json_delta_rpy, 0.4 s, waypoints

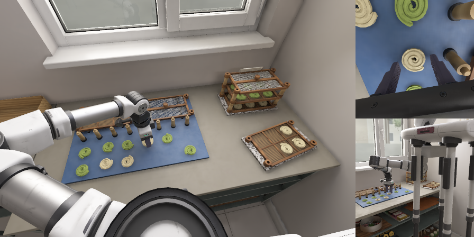R 646 56 798, -1 0 -100, 98 20 -1, 57. Base. Head -10 50. Camera 246 -13 1401, 63 -11 -77, -18 -98 0

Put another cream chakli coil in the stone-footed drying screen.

{"arm": {"position": {"x": -1.1, "y": -0.6, "z": -14.1}, "rotation": {"roll": 0.0, "pitch": -0.4, "yaw": 0.3}}, "base": {"forward": -0.1, "left": 0.0, "turn_left": 0.0}}
